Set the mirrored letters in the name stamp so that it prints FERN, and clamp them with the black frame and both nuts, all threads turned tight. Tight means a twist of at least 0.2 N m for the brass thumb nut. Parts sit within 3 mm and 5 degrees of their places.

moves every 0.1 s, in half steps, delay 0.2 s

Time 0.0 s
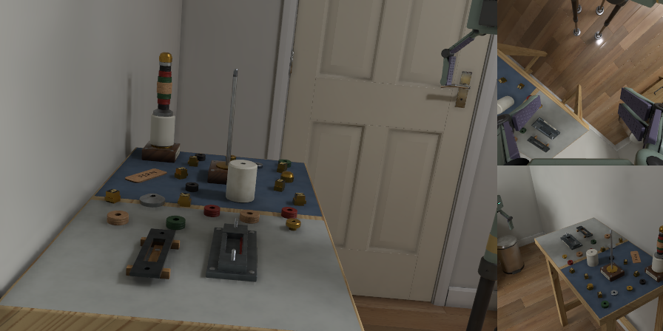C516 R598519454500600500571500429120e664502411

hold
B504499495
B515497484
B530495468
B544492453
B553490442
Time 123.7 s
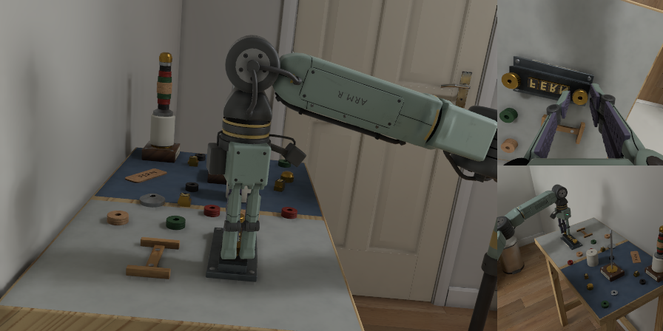C516 R504574415500600501525501403033e591534426

R500498502500390500500
R500498500500386500500
R500498498500388500500
R500500500500390500500
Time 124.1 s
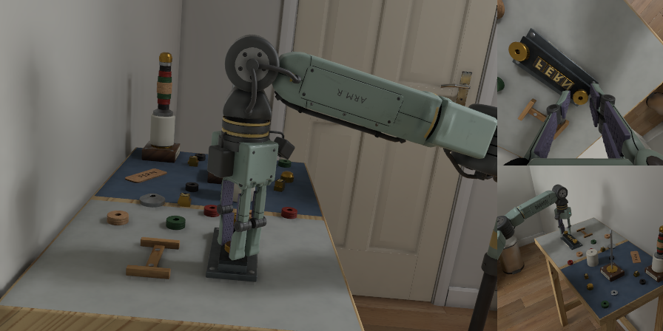C516 R504574415500600500584500445033e592533426

R500502500500388500500
R500500500500386500500
R500500500500388500500
R500500500500388500500
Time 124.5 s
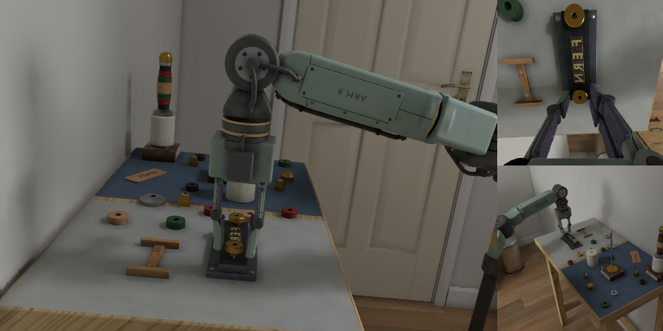C516 R504574415500600500597500525033e592532426

R500500500500388500500
R500500500500386500500
R500500500500386500500
R500500500500386500500
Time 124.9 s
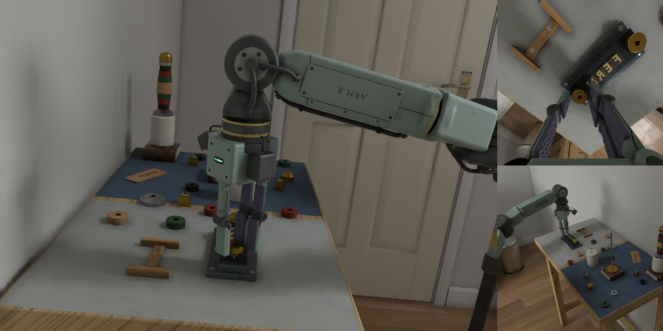C516 R504574415500600500547500588033e592531427

R500500500500388500500
R500500498500388500500
R500500500500386500500
R500500500498388500500
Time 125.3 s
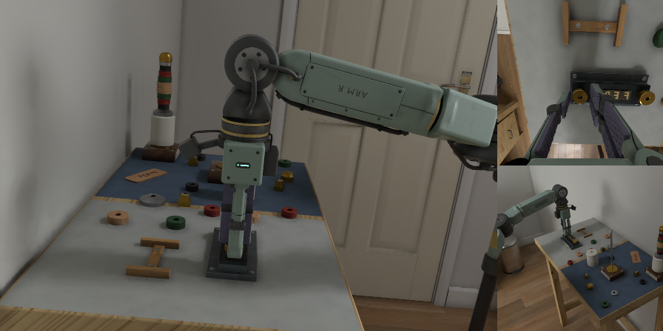C516 R504574415500600500465500594033e592529427

R502500500498388500500
R501498502500388500500e502496500
R500500500500388500500
R500500500500388500500
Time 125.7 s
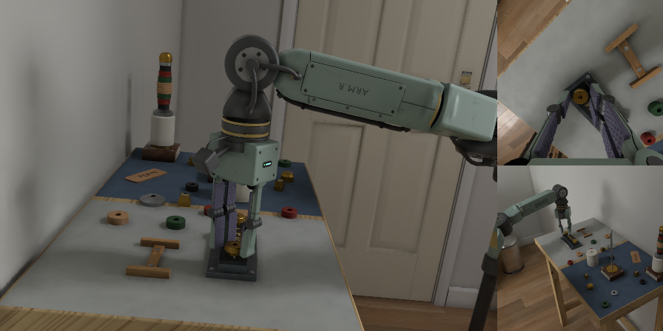C516 R504574415500600500412500547033e592528427

R500500500500384500500
R500500500500388500500
R500500500500388500500
R500500502500386500500
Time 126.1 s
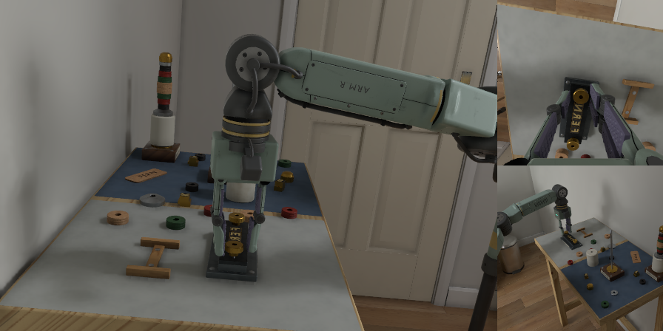C516 R504574415500600500410500457033e593526428

R500500500500386500500
R498500500500396500500
R500500500500434500500
R500500500500476500500
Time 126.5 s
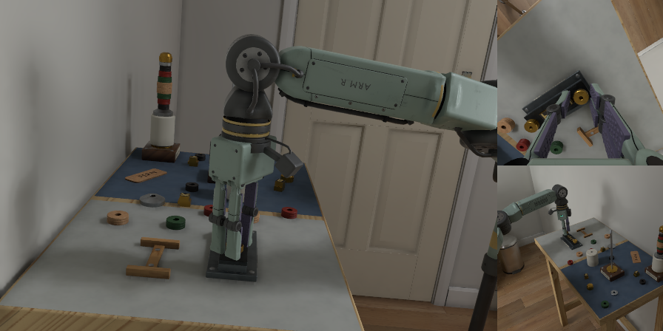C516 R504574415500600500470500405033e593524428

hold
R500500500500500500485
hold
hold
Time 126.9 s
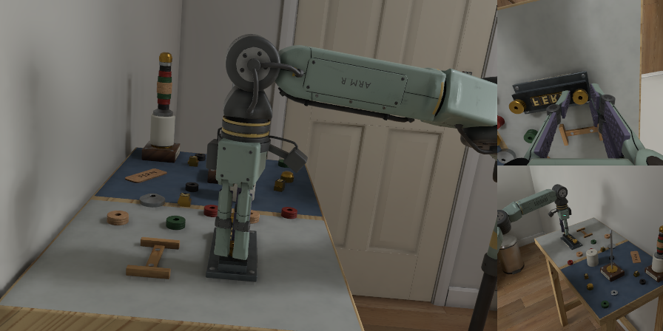C516 R504574415500600500481500402033e593524428

hold
hold
hold
R500500500500508500492
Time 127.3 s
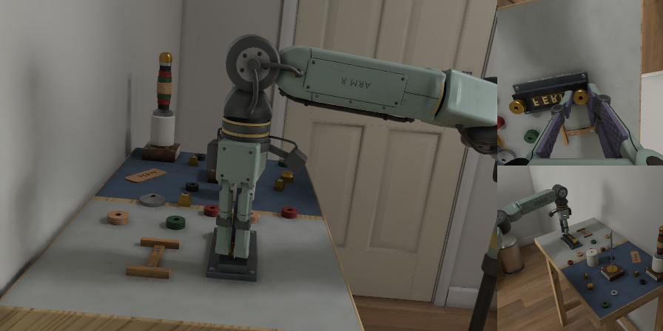C516 R504574415500600500481500402024e593524428

R500500500500546500500
R500500500500588500500
R500500500500608500500
R500500500500612500504
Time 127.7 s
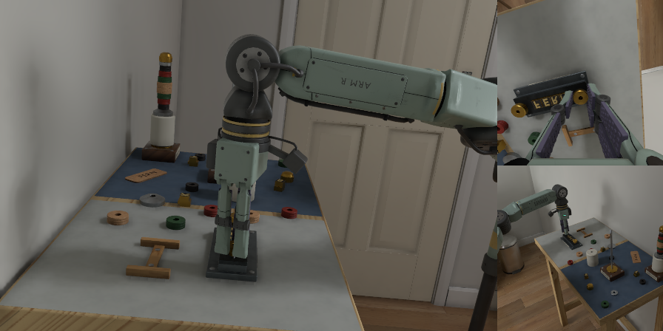C516 R504574415500600500459500409023e593525428

R500500500500614500500
R500500500500612500500
R500500502500614500500
R500500502500614500500
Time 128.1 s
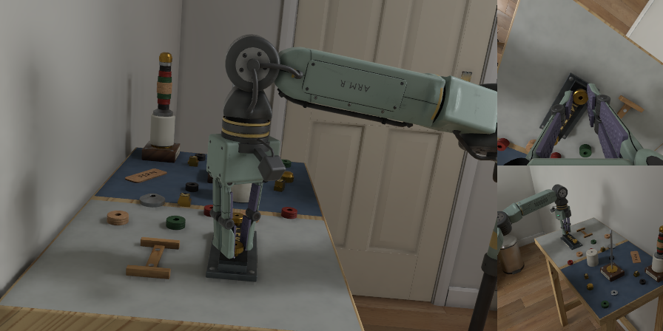C516 R504574415500600500405500469023e593527427

R501500502502612500500
R502500500502612500500
R501500502500612498500
R501500502500612498500
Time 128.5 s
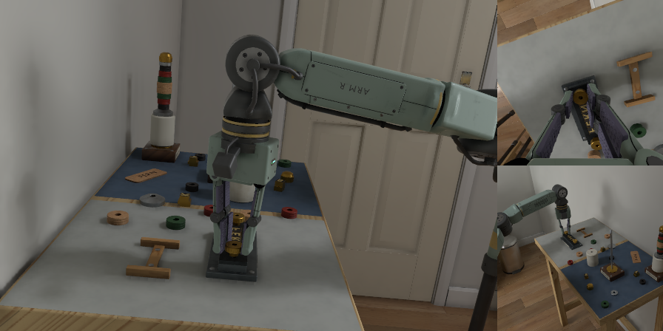C516 R504574415500600500413500550023e593528427

R501500502500614498500
R501500502500614500500
R501500502502614500500
R501500502500612498500
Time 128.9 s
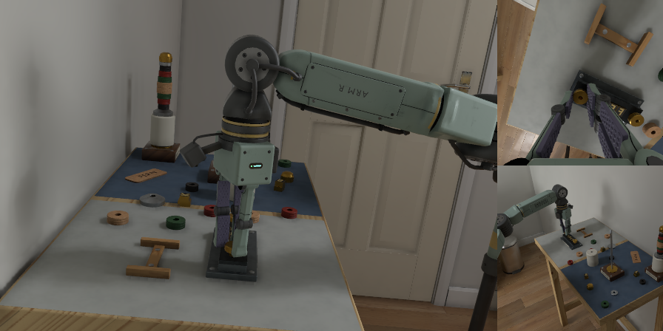C516 R504574415500600499479501598023e592530426

R501500502500614498500
R501500502500614498500
R502500500500612498500
R502500500500612498500
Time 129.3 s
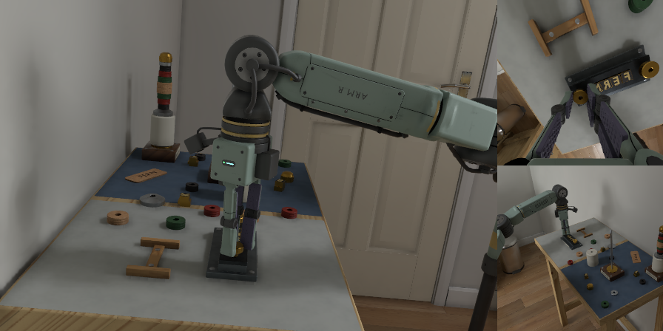C516 R504574415500600499558501581023e592531426

R502500500500614498500
R502500500500612498500
R502500500500612498500
R502500500500612498500
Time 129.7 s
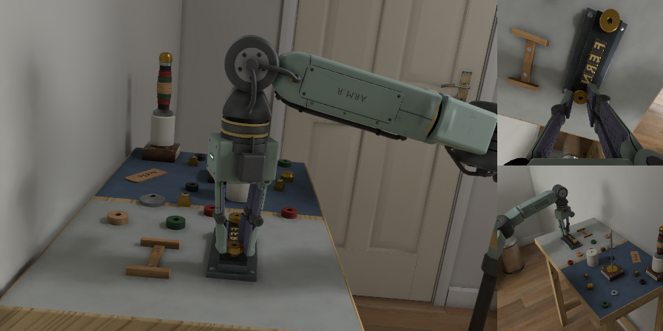C516 R504574415500600500599500511023e592532426

R502500500500614498500
R502500500500610500500
R502500500500614500500
R502500500500608500500
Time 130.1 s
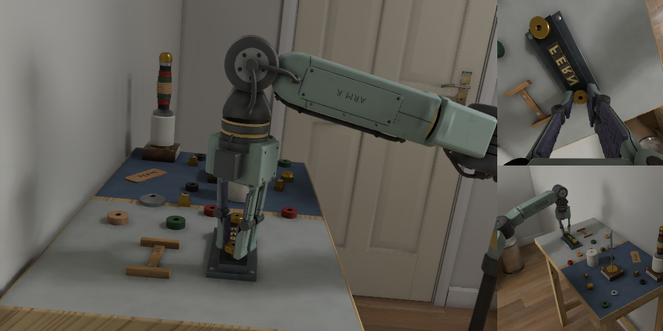C516 R504574415500600500576500435023e591533426

R502500500500568500500
hold
hold
hold
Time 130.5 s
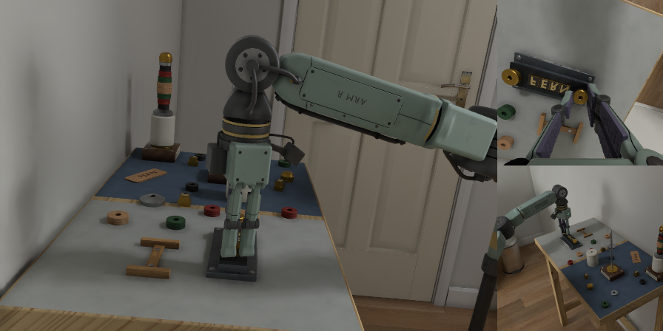C516 R504574415499600500524500403023e592534425

R500500500500500498510
hold
hold
hold
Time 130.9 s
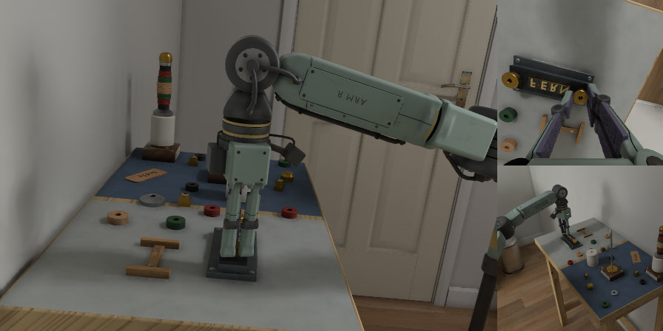C516 R504574415500600500524500403027e591534426

R500500500500474500500
R500500500500430500500
R500498500498400500500
R500498500498386500500
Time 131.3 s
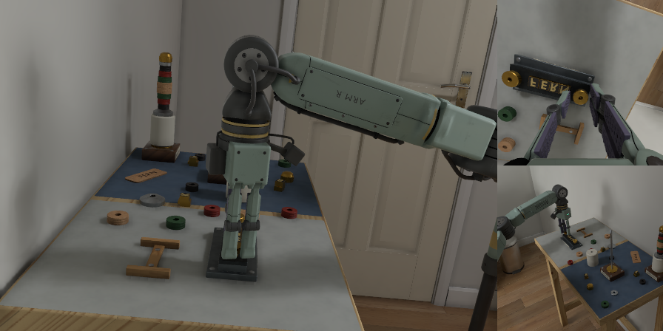C516 R504574415500600500537500407033e591534426

R500500500500386502500
R500500500500388502500
R500500498500386500500
R500500500500388500500
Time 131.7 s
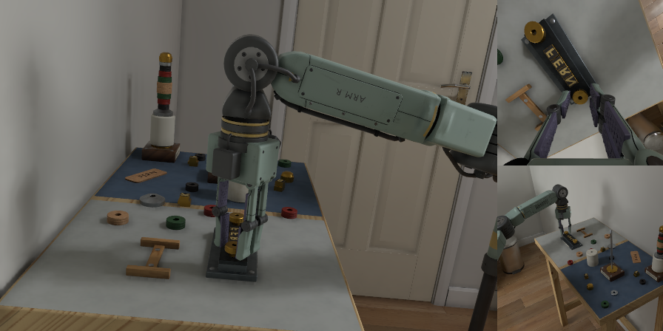C516 R504574415500600500594500465033e592532426

R500500500500388500500
R500500500500388500500
R500500500500386500500
R500500500500386500500
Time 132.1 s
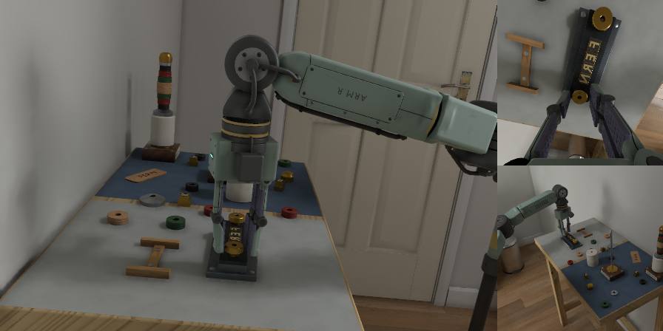C516 R504574415500600500590500545033e592531426

R500500500500386502500
R500500500500386502500
R500500498500388500500
R500500498500386500500
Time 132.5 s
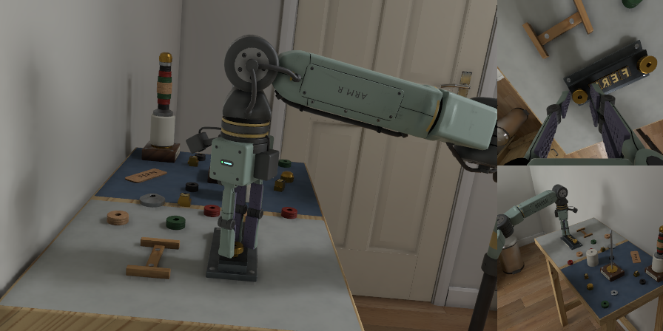C516 R504574415500600500527500596033e592530426

R500500500500388500500
R501500502500386500500e500500500
R500500500500388500500
R500500500500386500500
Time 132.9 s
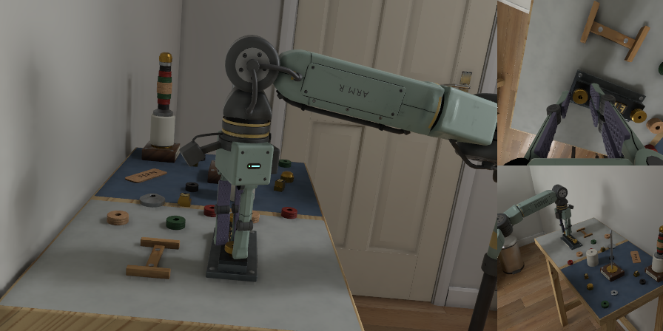C516 R504574415500600500447500585033e592529427

R500498500500388500500
R500500502500388500500
R500500500500386500500
R500500500500386500500
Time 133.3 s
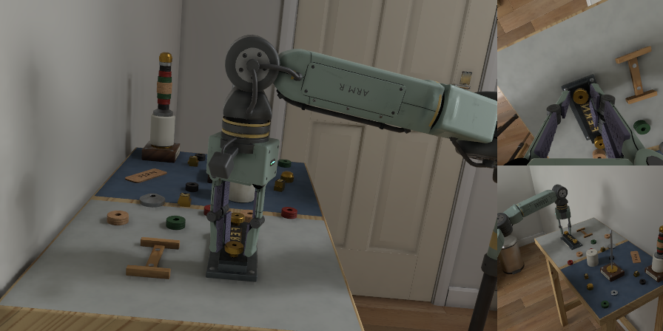C516 R504574415500600500402500517033e592528427

R500500500500388500500
R500500500500386500500
R500500500500388500500
R500500502500386500500
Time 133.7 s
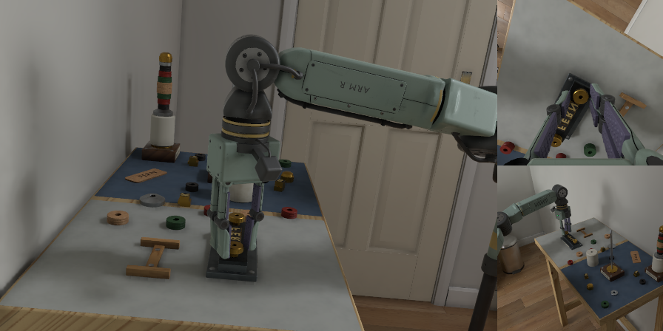C516 R504574415500600500421500438033e593526428

R500500502500410500500
R500500500500456500500
hold
R500500500
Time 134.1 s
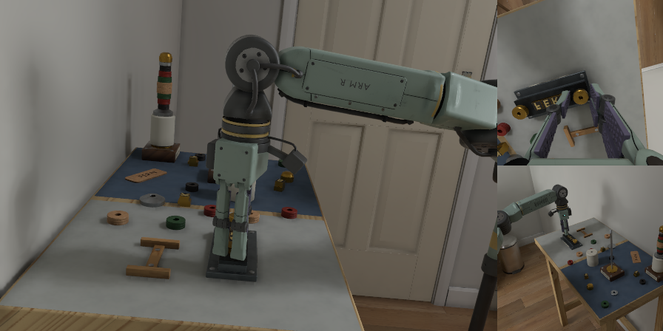C516 R504574415500600500480500402033e593525428

R500500500500500500485
hold
R500500500
hold
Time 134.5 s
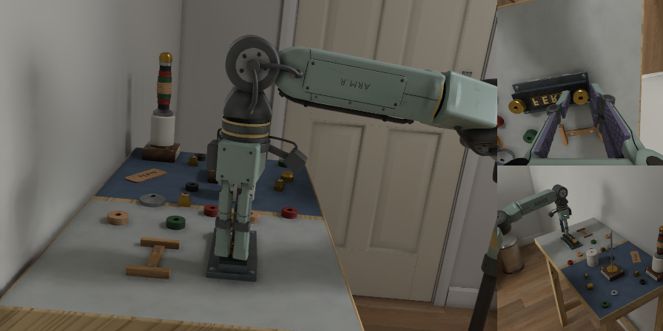C516 R504574415500600500482500402030e593525428

hold
hold
R500500502500502500492
hold
